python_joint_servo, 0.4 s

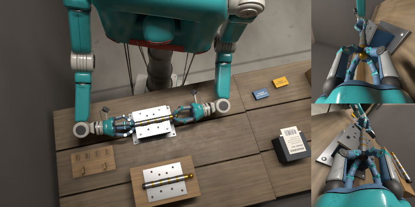R joints 27 6 -7 47 92 -96 -19, 397 -61 932, -27 96 -10, 96 27 -1, 16, tips 0 -14 122, 15 0 121, 0 15 122, -15 0 122. L joints -14 2 1 90 96 -74 -41, 326 119 933, 38 -93 0, -83 -33 -45, 9, tips 0 11 121, 13 0 121, 0 -12 121, -11 0 121. Torso joints 620. Base. Camera 619 85 1943, -32 -6 -95, -17 99 0
right.servo_j([0.465, 0.101, -0.119, 0.817, 1.611, -1.669, -0.328])
right.gripper.move(0.016)
right.move_thumb(0.000, -0.014, 0.122)
right.move_index(0.015, 0.000, 0.121)
right.move_middle(0.000, 0.015, 0.122)
right.move_ring(-0.015, 0.000, 0.122)
left.servo_j([-0.239, 0.027, 0.019, 1.565, 1.680, -1.286, -0.715])
left.gripper.move(0.009)
left.move_thumb(0.000, 0.011, 0.121)
left.move_index(0.013, 0.000, 0.121)
left.move_middle(0.000, -0.012, 0.121)
left.move_ring(-0.011, 0.000, 0.121)
torso.move(0.620)
base.move(0.000, 0.000, 0.000)

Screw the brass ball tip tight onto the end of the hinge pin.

right.servo_j([0.460, 0.097, -0.122, 0.828, 1.607, -1.662, -0.322])
right.gripper.move(0.002)
right.move_thumb(0.000, 0.008, 0.108)
right.move_index(-0.015, -0.001, 0.100)
right.move_middle(-0.001, -0.017, 0.096)
right.move_ring(0.015, 0.000, 0.098)
left.servo_j([-0.240, 0.011, 0.032, 1.569, 1.661, -1.308, -1.492])
left.gripper.move(0.000)
left.move_thumb(0.001, -0.014, 0.101)
left.move_index(-0.016, 0.004, 0.100)
left.move_middle(0.002, 0.019, 0.095)
left.move_ring(0.015, 0.004, 0.103)
